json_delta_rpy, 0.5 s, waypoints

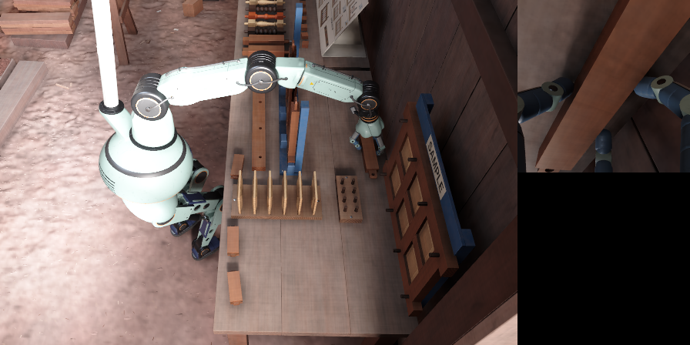R 523 -503 24, 17 -14 -98, 76 -61 22, 65, tips 0 -40 147, 35 20 147, -36 20 146. Base. Camera -452 -1055 1289, 37 45 -81, 77 -63 0

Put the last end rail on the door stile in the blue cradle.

{"arm": {"position": {"x": 0.2, "y": -0.3, "z": -0.9}, "rotation": {"roll": -0.1, "pitch": -0.1, "yaw": 0.0}, "grip": 0.30, "thumb": {"thumb_x": 0.0, "thumb_y": 12.7, "thumb_z": -3.0}, "index": {"index_x": -17.8, "index_y": -10.2, "index_z": -5.2}, "middle": {"middle_x": 17.2, "middle_y": -9.9, "middle_z": -4.8}}, "base": {"forward": -0.2, "left": -0.1, "turn_left": 0.0}}
